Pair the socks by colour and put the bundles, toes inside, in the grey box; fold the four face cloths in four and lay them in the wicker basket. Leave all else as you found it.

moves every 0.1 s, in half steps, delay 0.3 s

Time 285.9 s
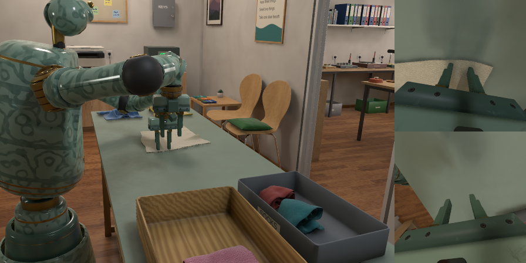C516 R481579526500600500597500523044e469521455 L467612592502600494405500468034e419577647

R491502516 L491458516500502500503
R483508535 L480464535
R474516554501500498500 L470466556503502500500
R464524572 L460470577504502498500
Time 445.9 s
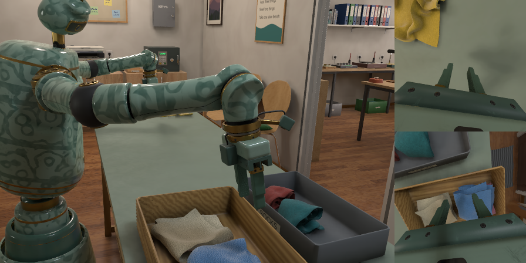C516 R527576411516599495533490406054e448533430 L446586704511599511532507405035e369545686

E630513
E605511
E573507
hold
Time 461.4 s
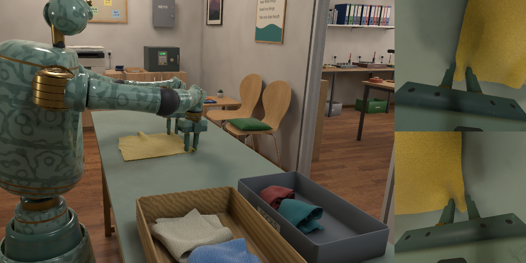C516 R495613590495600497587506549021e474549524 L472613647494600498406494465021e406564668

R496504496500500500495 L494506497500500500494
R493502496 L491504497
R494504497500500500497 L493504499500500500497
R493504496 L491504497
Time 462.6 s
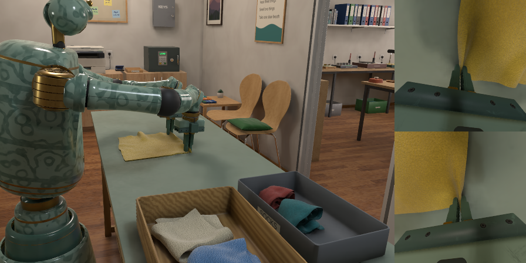C516 R493613589495600497587506549006e475549521 L470613646495600498406494465004e404564670

R487464496501506493500 L490464499504502493500
R489462498503506494500 L492462500503500494500
R489462498503506494500 L493464502501500493500
R489462498503506494500 L493464499501502493500
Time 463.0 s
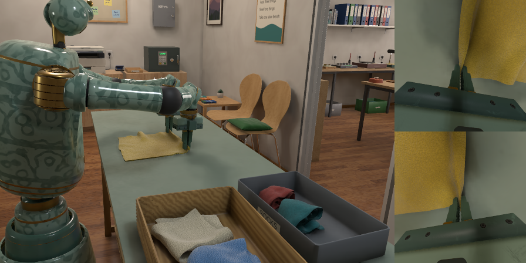C516 R491608588499600499589502546006e477546518 L468608645498600500406498466004e402562672

R489464498503506494500 L492464500504502493500
R490464496504506493500 L492464500504500493500
R489466498503506491500 L493464499501500493500
R490466499501506493500 L494466500501500493500
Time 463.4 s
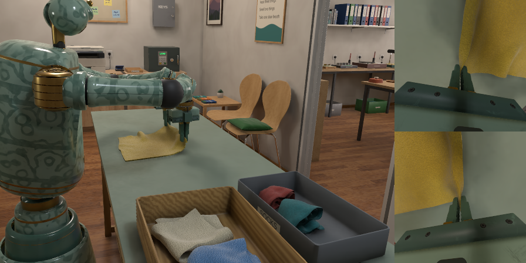C516 R488600588503600501591496542006e478540515 L467600646504600501406504467004e400558675

R493478499 L496480502501500496500
R499494499500502500500 L497494500
R500500500
hold
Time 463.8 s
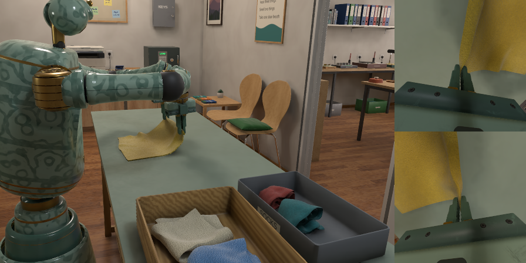C516 R486594588509600502592491538006e479535514 L465594646508600503406508467004e398555677

hold
hold
R484470494503502494500 L487468496503500494500
R468440487504504490500 L474440492505502488500
R464428486505504488500 L470428491504502487500
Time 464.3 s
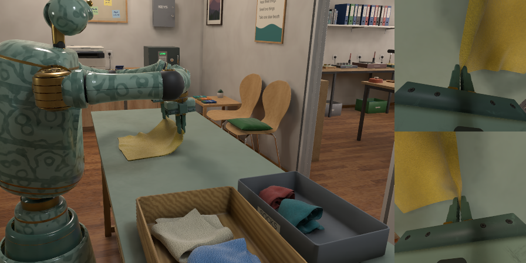C516 R487594588508600502592491538006e479535514 L465594646508600502406508467004e398555677

R467430488504504490500 L474430492504502487500e483468512
R476432491504506490500 L480432495505500488500e488468510
R481434494504506490500 L484432496504500490500
R486434495504504490500 L490432496504502490500
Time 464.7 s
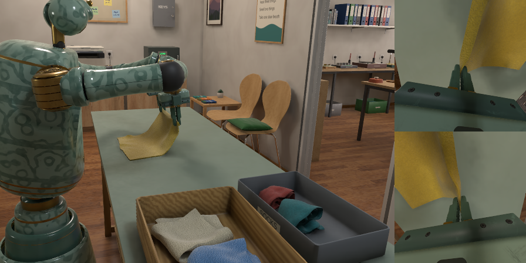C516 R481582586516599506592483535006e478524510 L460581645516599505407517468004e393548680

R493434496502502489500 L494432497504502487500
R499432499504502487500 L500432500504500487500
R501430501504500487500 L504432501504500487500
R504432501504500490500 L504432501505500488500
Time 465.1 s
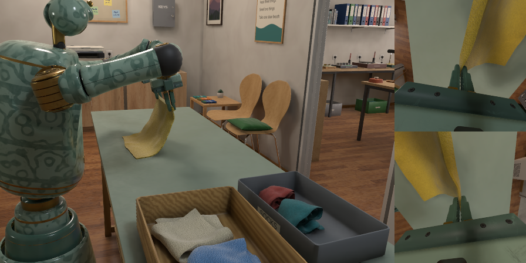C516 R477567585524597508592475531006e476513508 L458567644524597508408526470004e392540682

R507434501504500490500 L506432503505500488500
R509442503504500487500 L509440503504500487500
R510450504504500487500 L510448501504500487500
R513456504503500491500 L513456504504500490500
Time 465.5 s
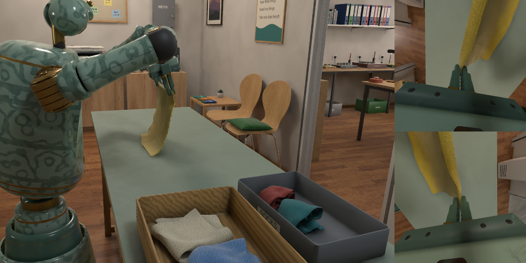C516 R478552585532594511589466530006e472503507 L459552644533594511411534471004e392531681

R517460505503500494500 L519460506503500494500
R523466508501500496500 L523466508503500494500e519494491
R527472509501500496500 L527472509
R532476510503500494500 L532478510503500494500
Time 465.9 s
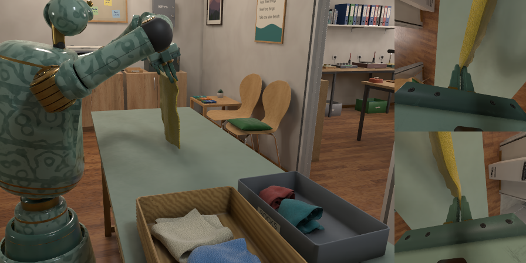C516 R481541586539591513586459529006e470499507 L461541645539591513414541472004e394527680

R532480510503500494500 L532480510
R520490505 L519488506501500496500
R507496501
hold
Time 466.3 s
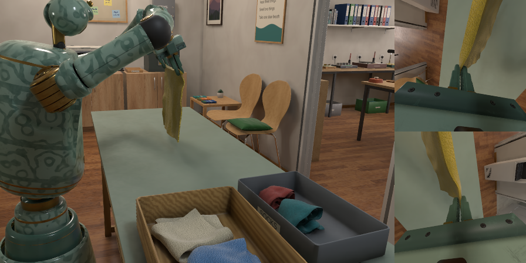C516 R487535588542590514585456528006e469499509 L468535647542590514415544472004e399526678

hold
hold
hold
hold
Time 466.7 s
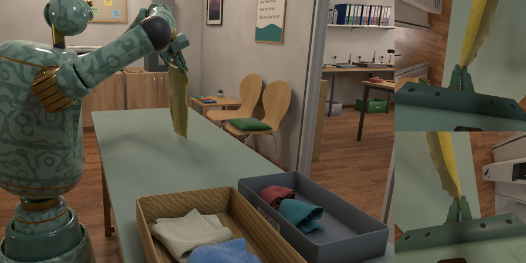C516 R489534588543589515585455528006e469499509 L469534648543589514415545472004e399526677

hold
hold
R501502501 L503500500
R514512505 L517510505
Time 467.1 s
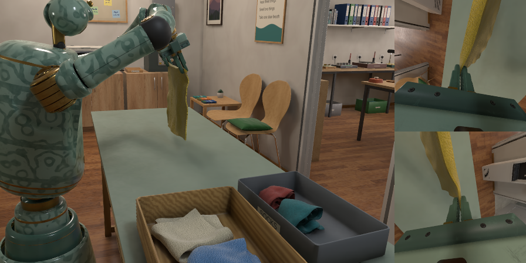C516 R489534588543589515585455528006e469499509 L469534648543589514415545472004e399526677

R529522510 L529522510
R532528510 L530528512
R521528506 L521528506
R507526501500500500500 L507526501
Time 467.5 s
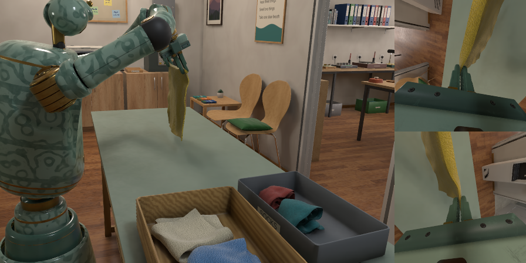C516 R491536589543589514585455528006e471501510 L472536649543589514415545472004e401529677

R494526497 L494526497500500500500
R484526494499500501500 L483526495500500503500
R476526491499500504500 L476526491499500504500
R467524488499502504500 L468526490
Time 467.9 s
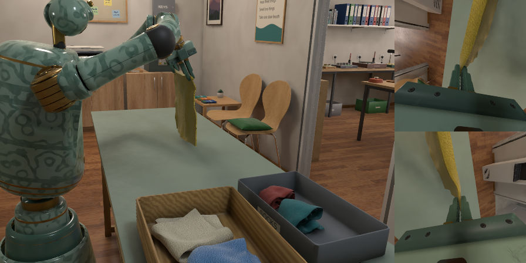C516 R495543590542589514585455528006e472506511 L476543650543589514415545472004e402534677

R463524487499500504500 L464526489499500504500
R464524489499500504500 L464524489499500504500
R467526488497500506500 L467524488497500506500e482508508
R468524487497500506500 L467524488497500506500e487512505
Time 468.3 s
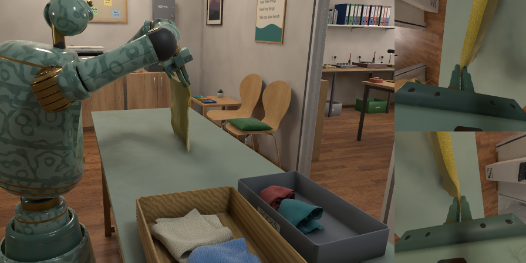C516 R490549589540591513586458528006e473506509 L470549648541590513414543472004e397535679

R468522487497500506500 L470522488499500507500e486506506
R468522490497500509500 L470522488499500507500
R468522490497500509500 L468522490496500507500
R468522490496500507500 L468524490496500507500
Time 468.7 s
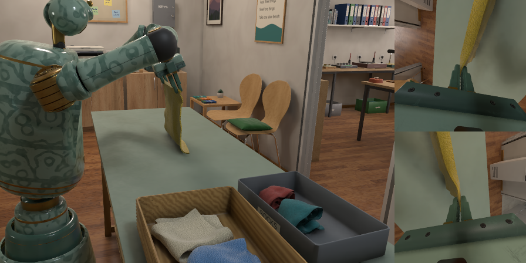C516 R483555586537592512587461529006e474507507 L463554646537592512413539471004e394537681

R467522488496500507500 L468522490497500509500
R467522488497500509500 L467522488497500509500
R470522488499500507500 L468522490497500509500
R470524488497500509500 L468524490497500509500
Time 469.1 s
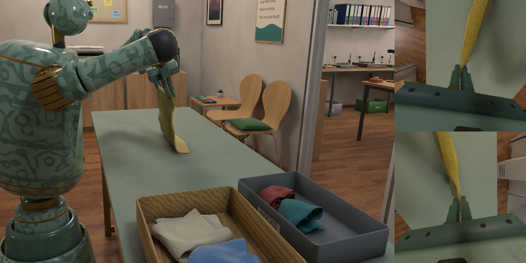C516 R476560584532594510589467530006e474507507 L456560643532594511411534470004e390538682

R470524488496500507500 L470524488497500509500
R468524490496500507500 L470524488497500509500
R468522490497500509500 L470524491496500510500
R470522488497500509500 L470524491496500510500
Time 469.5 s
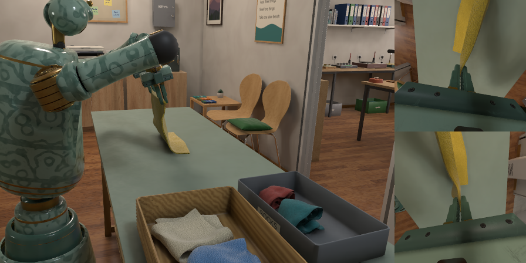C516 R469565582526596509591472530006e475509507 L450565641527596509409529470004e386539683

R470524488496500510500 L468524490496500510500
R471526490496500510500e506520505 L470524488496500510500
R471526490497500509500 L471524490496500510500
R471524490497500509500 L473526491497500509500
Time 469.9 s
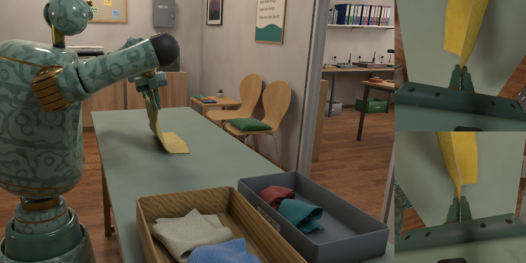C516 R462570580521598507593478531006e475511508 L443570639521598507407522469004e383540684

R471524490496500510500 L473526491497500509500
R473526491497500509500 L471528490497500509500
R476528491497500509500 L473528491496500510500
R476530491497500509500 L474530492496500510500
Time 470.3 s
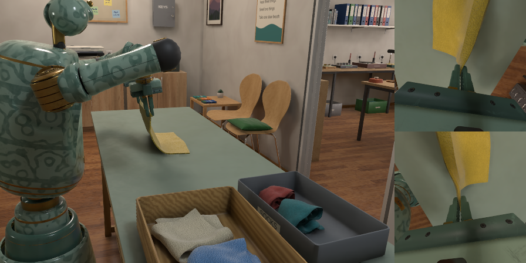C516 R456576578514599504594485531006e476514508 L437576637515599505406515469004e380542685

R477530492497500509500 L477530492497500509500
R477532492497500509500 L477530492497500509500
R479530494496500507500 L479530494497500509500
R486516495499500504500 L487518496
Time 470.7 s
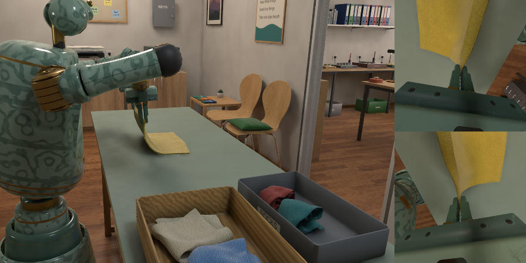C516 R451583576508600503595492531006e477519509 L431583635508600502406508468004e378544685

L496504499
hold
R500500500
R500500500
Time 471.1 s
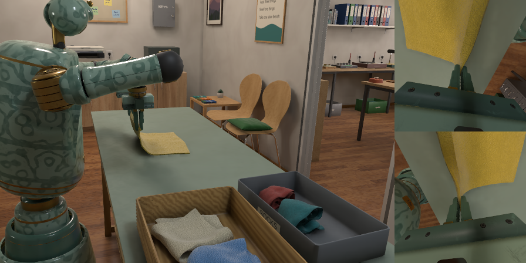C516 R447588575503600501595496531006e478522510 L428588634504600501405504468004e377546685

hold
L499500499500500503500
hold
R506498503499500501500 L507498504499502501500
R516498509 L520498511497502503500
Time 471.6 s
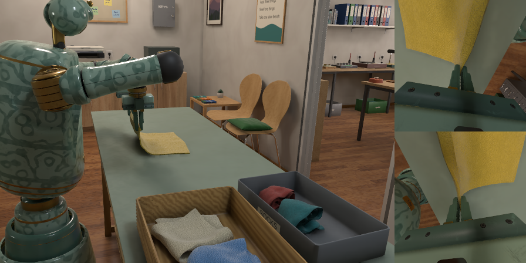C516 R447588575503600501595496531006e478522510 L428588634504600501405504468004e377546685

R523498513499502504500 L527498515499502504500
R526498513499504504500 L529498513499502504500e522510494
R527500512499502504500 L530500512499502504500
R527502512499500504500 L532502510499502504500
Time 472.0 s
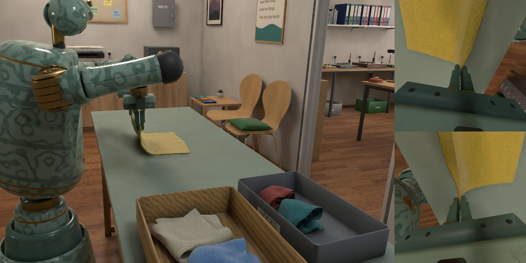C516 R450588576502600501595498531006e478523510 L431588636502600500405502469004e379546685

R529504510499500504500 L530502509499500504500
R530506509499500504500 L530506509499500504500
R532508510500502503500 L530508509500500506500
R532510510500502503500 L530510509500500506500
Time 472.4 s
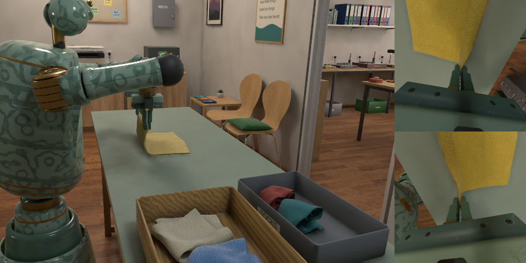C516 R456588579498600499595502530006e479525510 L438588638498600499404498471004e384548683

R530510509499500504500 L529510510
R530510509 L527512509499500501500
R527512509500500503500 L527512509499500504500
R527514509500500503500 L527512509499500504500
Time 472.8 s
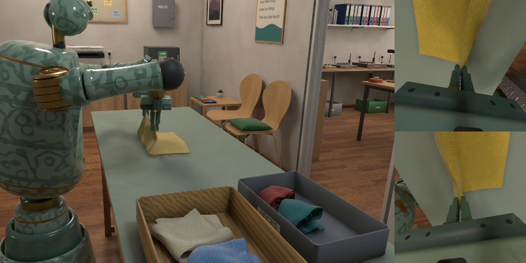C516 R463590581495600498596505529006e479528511 L445590640495600499405494471004e390549681

R529516507500500503500 L529514507
R527516509500500503500 L527516509500500503500
R527516509500500503500 L526516508499500504500
R526518508500500503500 L524518506499500504500
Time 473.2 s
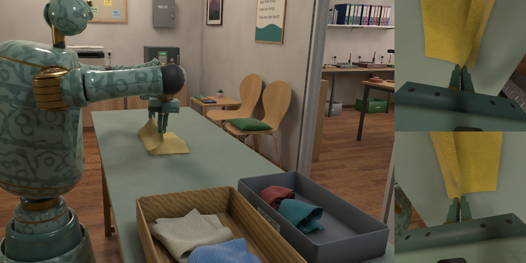C516 R470594583492600498595508530006e479532512 L451593642492600498405492471004e394552679

R523518508499500501500 L523520508
R523520508499500501500 L523520508500500503500
R521522506500500503500 L521520506
R521524506500500503500 L520522505499500501500
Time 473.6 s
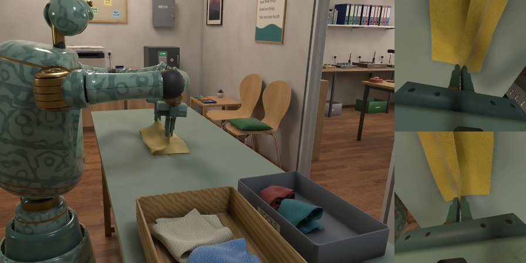C516 R475598585490599497595511529006e479536514 L457598644489599497405489471004e399554677

R521524506 L520524505499500501500
R519526506499500501500 L519526506500500503500
R513520504 L513520504500500503500
L504508501
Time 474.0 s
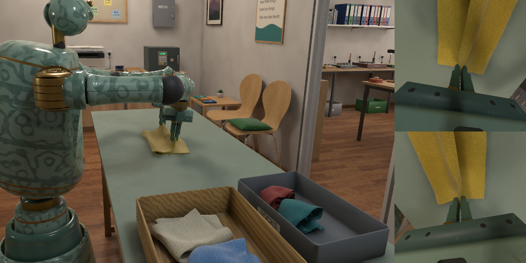C516 R481603586488599496595513530006e478540517 L462603646488599496405487471004e402557674

hold
hold
hold
R504510501 L504510501e503514491
